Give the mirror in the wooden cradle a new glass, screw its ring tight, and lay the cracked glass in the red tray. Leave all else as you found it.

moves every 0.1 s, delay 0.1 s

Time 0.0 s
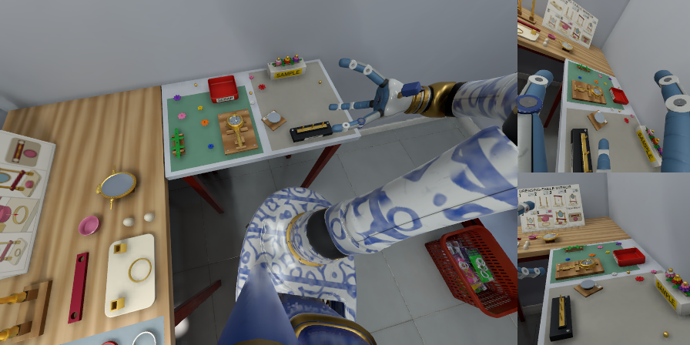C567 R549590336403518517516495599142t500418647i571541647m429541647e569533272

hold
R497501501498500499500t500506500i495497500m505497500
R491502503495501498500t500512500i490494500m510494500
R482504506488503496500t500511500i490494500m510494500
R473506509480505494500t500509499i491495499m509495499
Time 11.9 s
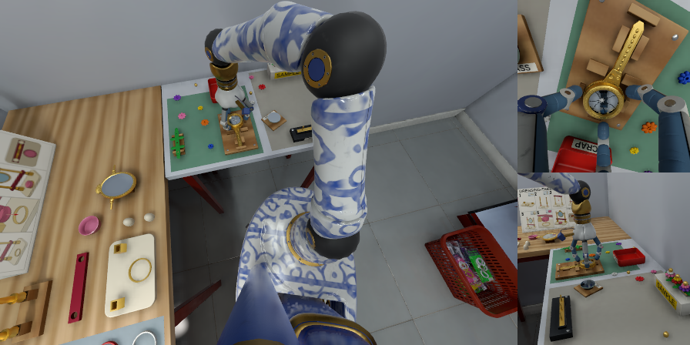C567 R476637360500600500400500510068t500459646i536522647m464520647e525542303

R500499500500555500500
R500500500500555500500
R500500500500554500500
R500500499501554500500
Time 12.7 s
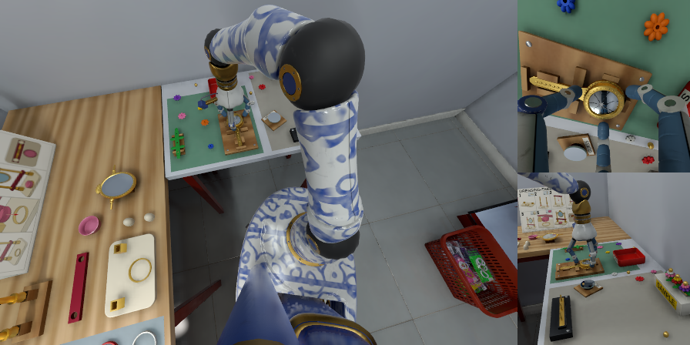C567 R476637360500600500509500600068t500459646i536522647m464520647e518541298

R500499500501555500500
R500500500501555500500
R500500500500554499500
R500500499500555500500
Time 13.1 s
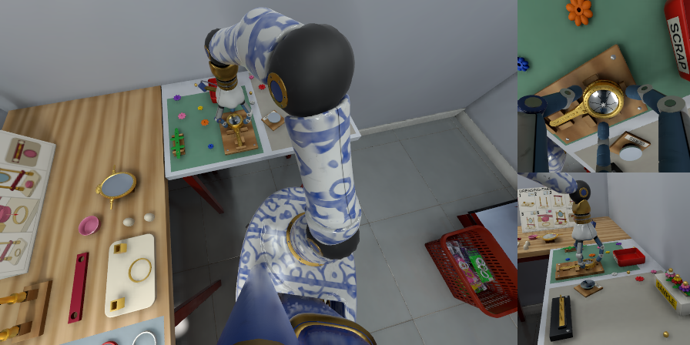C567 R476637360500600500579500561068t500459646i536522647m464520647e515541296

R500500500501554500500
R501500500501554499500
R500500500501555499500
R500500499501555500500
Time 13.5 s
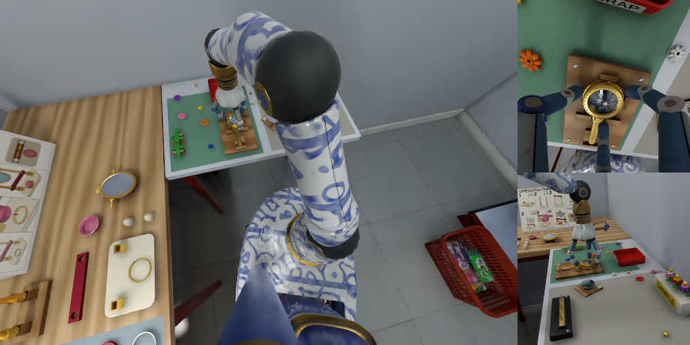C567 R476637360500600500599500483068t500459646i536522647m464520647e511542294

R500500499501554500500
R500500500500547500500
R500501500500541500500e485504493
R501502500500535499500e472509487
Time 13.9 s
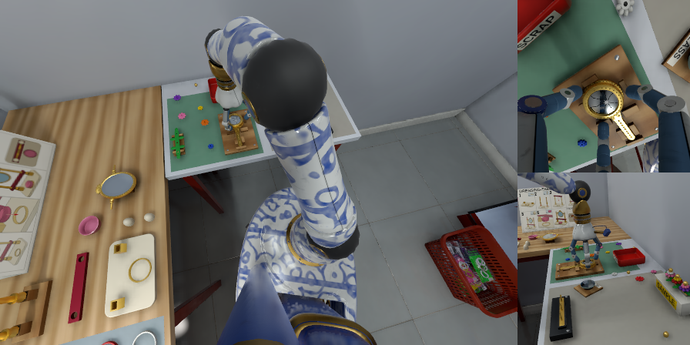C567 R476637360500600500560500420068t500459646i536522647m464520647e507542292

R500503499500525499500e465514484
R499501500501514500500e472512487
R500499501501506500500
hold
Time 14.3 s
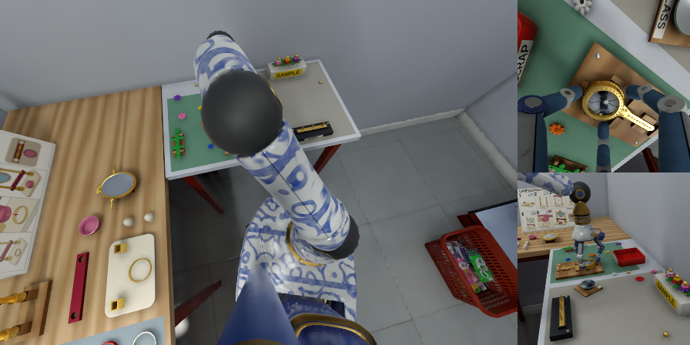C567 R476638360500600500531500405068t500459646i536522647m464520647e495547286

R501500500
hold
Rt500504501i496497500m505498500
hold
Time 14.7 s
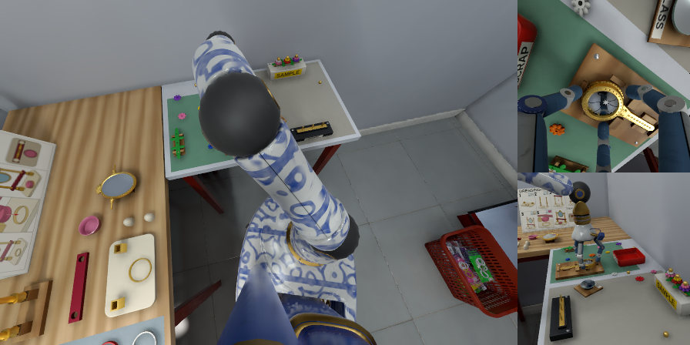C567 R476638360500600500531500405066t500459646i536521647m464520647e494547286

Rt500504501i496497500m505498500
Rt500501500i495497500m505497500
Ri495497500m505497500
Ri495497500m500500499
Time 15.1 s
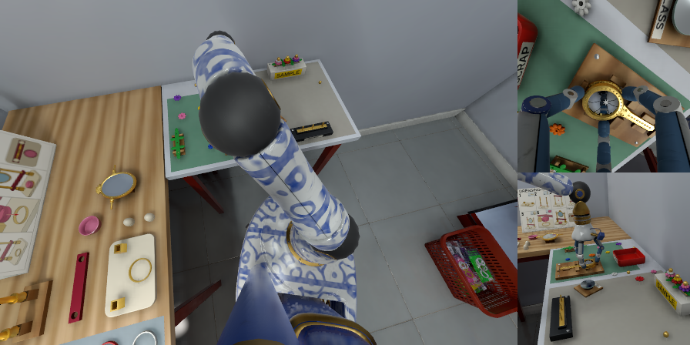C567 R476638360500600500531500405058t500461647i531518647m469518647e495547286

Rt500505499i497498499m504498499
Rt500508498i492495497m509495497
Rt500508498i491495497m510494497
Rt500509498i489494497m511493497
R500500500500496500500t500509498i489494496m512493496
R500500500500489500500t500510498i487493496m513493496
R500500500500476500500t500511497i487492495m514492495
